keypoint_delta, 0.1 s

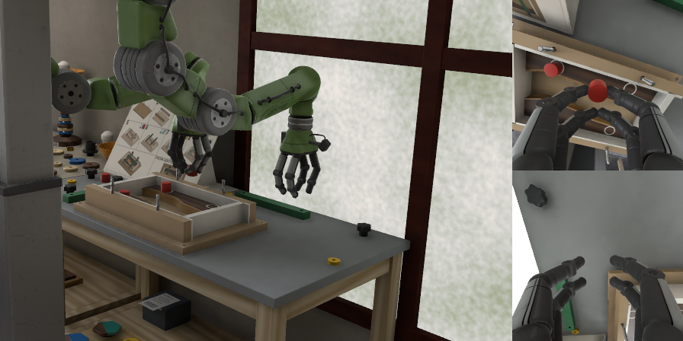R 117 439 1590, 0 100 0, -69 0 -73, 36, tips 18 -26 146, 18 26 147, -18 26 146, -18 -26 146. L -155 425 1693, 0 100 1, 89 1 -46, 22, tips 18 19 147, 18 -19 147, -18 -6 143, -18 8 143. Base. Camera 1333, 1 24 97, 100 -4 0

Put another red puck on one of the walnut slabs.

R500500500503500503497500496t500500500i500500500m500500500r500500500 L537507461485500501516500496t500489497i500515495m500502499r500498499 B500500500
